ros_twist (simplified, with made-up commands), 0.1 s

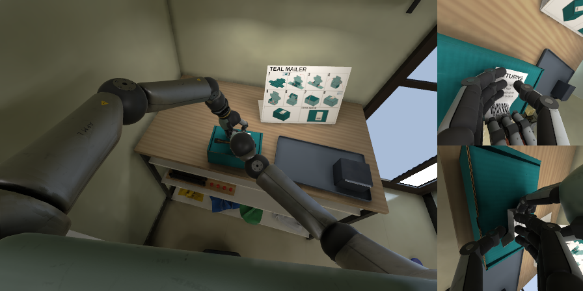R 601 -31 972, 60 1 -80, 80 0 60, 15, tips 0 -17 145, 23 16 147, 0 15 146, -23 15 147. L 676 -35 959, 9 -47 -88, 16 -86 48, 10, tips 0 15 145, 23 -16 148, 0 -13 146, -23 -18 148. Base. Head 6 54. Camera 127 7 1620, 58 6 -82, 10 -99 0

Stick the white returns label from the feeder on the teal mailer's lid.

right_twist: {linear: {x: 0.000, y: 0.000, z: 0.000}, angular: {x: 0.00, y: 0.00, z: 0.00}}
right_gripper: {position: 0.011}
right_thumb: {thumb_x: 0.000, thumb_y: 0.000, thumb_z: 0.000}
right_index: {index_x: 0.000, index_y: 0.000, index_z: 0.000}
right_middle: {middle_x: 0.000, middle_y: 0.000, middle_z: 0.000}
right_ring: {ring_x: 0.000, ring_y: 0.000, ring_z: 0.000}
left_twist: {linear: {x: 0.000, y: 0.000, z: 0.000}, angular: {x: 0.00, y: 0.00, z: 0.00}}
left_gripper: {position: 0.011}
left_thumb: {thumb_x: 0.000, thumb_y: 0.000, thumb_z: 0.000}
left_index: {index_x: 0.000, index_y: 0.000, index_z: 0.000}
left_middle: {middle_x: 0.000, middle_y: 0.000, middle_z: 0.000}
left_ring: {ring_x: 0.000, ring_y: 0.011, ring_z: -0.005}
cmd_vel: {linear: {x: 0.000, y: 0.000}, angular: {z: 0.00}}
head: {pan: 0.00, tilt: 0.00}
